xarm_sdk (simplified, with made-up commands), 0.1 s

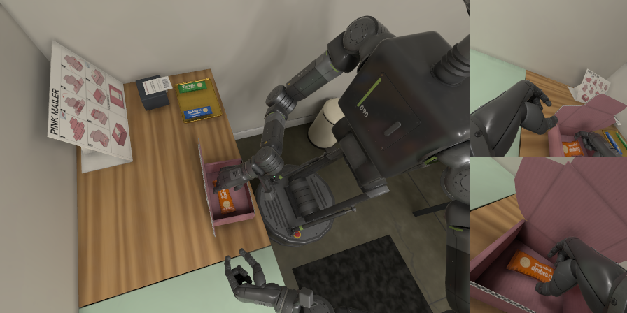R 478 -12 853, 18 -1 -98, 98 -7 18, 41, tips 15 6 125, 15 81 125, 7 43 74, -10 41 66, -21 39 60. L 517 217 1006, 14 -92 -37, -99 -15 0, 13, tips 15 -27 124, 15 -66 126, 7 -44 75, -10 -40 66, -22 -39 60. Base. Camera 561 226 1665, -17 -40 -90, -96 29 6
right.set_servo_cartesian([478.5, -12.4, 852.9, 169.7, 0.1, 85.7])
right.set_gripper_position(362)
right.move_thumb(14.9, 6.5, 124.8)
right.move_index(15.1, 81.3, 125.3)
right.move_middle(6.6, 43.4, 73.9)
right.move_ring(-10.1, 40.7, 65.7)
right.move_little(-21.1, 39.0, 59.7)
left.set_servo_cartesian([517.3, 216.6, 1005.6, -179.5, -68.2, -82.1])
left.set_gripper_position(111)
left.move_thumb(15.0, -27.4, 124.5)
left.move_index(15.3, -66.2, 125.6)
left.move_middle(6.5, -43.7, 74.7)
left.move_ring(-9.8, -40.3, 66.0)
left.move_little(-21.6, -39.1, 59.8)
base.move(0.0, 0.0, 0.0)

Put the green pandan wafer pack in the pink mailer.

right.set_servo_cartesian([471.1, -33.7, 897.2, 169.7, 0.1, 84.4])
right.set_gripper_position(316)
right.move_thumb(14.9, 12.2, 124.8)
right.move_index(15.1, 81.5, 125.3)
right.move_middle(6.7, 43.4, 74.0)
right.move_ring(-10.1, 40.8, 65.0)
right.move_little(-20.9, 38.9, 59.7)
left.set_servo_cartesian([517.2, 216.4, 1005.7, -179.5, -68.2, -82.1])
left.set_gripper_position(113)
left.move_thumb(15.1, -27.1, 124.5)
left.move_index(15.2, -66.5, 125.7)
left.move_middle(6.5, -43.6, 74.8)
left.move_ring(-9.8, -40.0, 66.7)
left.move_little(-20.6, -39.1, 59.3)
